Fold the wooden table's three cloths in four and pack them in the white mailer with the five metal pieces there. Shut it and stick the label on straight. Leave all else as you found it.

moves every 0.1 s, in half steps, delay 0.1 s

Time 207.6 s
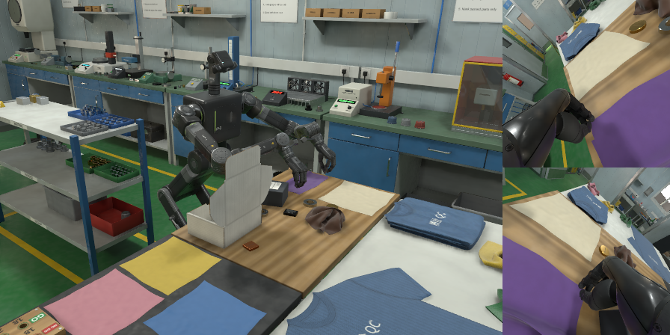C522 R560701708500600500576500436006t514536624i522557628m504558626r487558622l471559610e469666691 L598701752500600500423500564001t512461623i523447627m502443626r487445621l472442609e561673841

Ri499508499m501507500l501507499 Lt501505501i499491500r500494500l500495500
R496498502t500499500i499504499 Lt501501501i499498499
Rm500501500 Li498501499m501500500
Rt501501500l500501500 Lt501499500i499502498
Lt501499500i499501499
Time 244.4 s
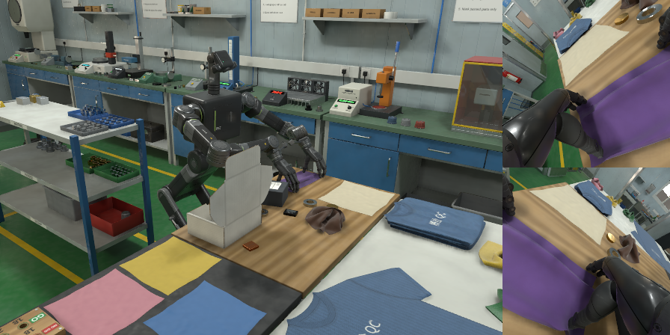C522 R547708718500600501576501435096t515490624i521603625m504607624r487604622l472602604e467654683 L583708761499600500423499564087t514501626i521402626m504397625r487401622l472401605e555677853

R489504505 L493506507t501494500i500504500m500503500r500503500l500502501
R491506506m500493501 L494506505t500504499i500499499m500499500
R491506506 L491504506t500508499i500497499
R491506506 L491504506t500509498r500502500l500502501
R488504506m500493502 L491502506t500507499i500498500r500502500
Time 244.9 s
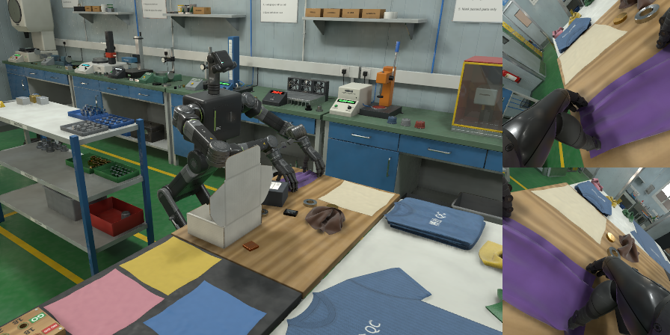C522 R546708719500600501576501435096t515490624i521603625m504604625r487604622l472602604e466655683 L581708763498600501423498564079t515497627i521405626m504401626r487405622l472404606e555677855

R488504506 L492502504t500505499i500499500
R488504506 L491502506t500504499
R489504505m500493501 L491502506t500503499
R489504505 L491502506
R491504506 L492502504t500502500i500500499m500501500
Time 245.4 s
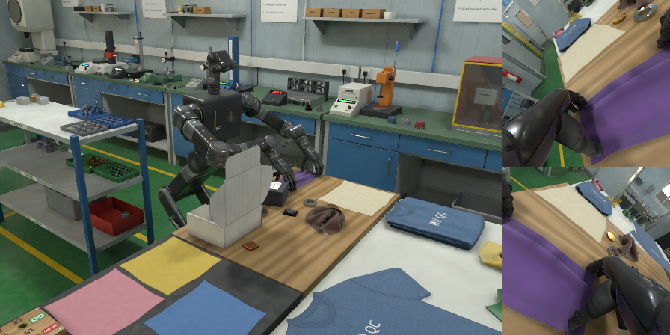C522 R544708720500600501576501436096t515490624i521603625m504603626r487604622l472602604e466655683 L580708764499600501423499564086t515502625i521403626m504400626r487406622l472405607e555677856

R492504504
Lm500501500
hold
hold
R496496502 L497490500t500501499
R496486502 L497480500
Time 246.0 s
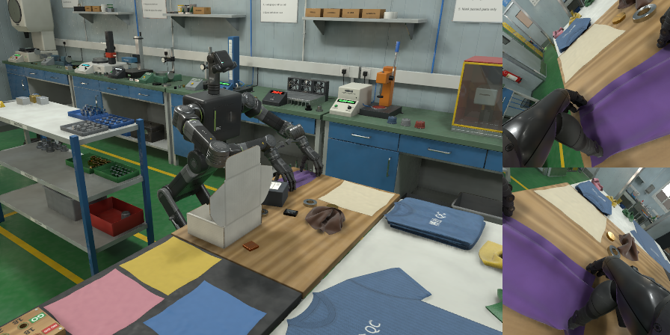C522 R544708721500600501576501435096t515490624i521603625m504603625r487604622l472602604e466655683 L580708764499600501423499564088t515504625i521403625m504399625r487406622l472405607e554677857

R497474500 L498468499500502500500
R498464499500498500500m500502499 L498464499500502497500t500503500i500496501m500498500r500492500l500494497
R497464498m500505499 L498466499t500505499i500495500m500496499r500491500l500492496
R501468496m500505499 L501470496i500496500m500496500r500491500
R509474491 L507474490
